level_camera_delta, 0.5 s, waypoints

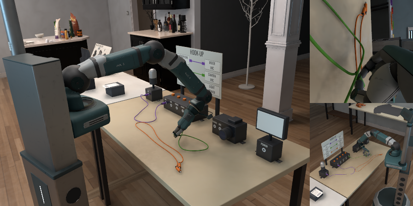R 66 637 1238, -50 82 27, -48 0 -88, 1, tips 18 34 106, 19 57 108, 7 44 65. Base. Camera 672, -2 35 94, 100 6 0

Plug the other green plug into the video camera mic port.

R498477497514488509499t500504499i501496498m500501499 B500500500
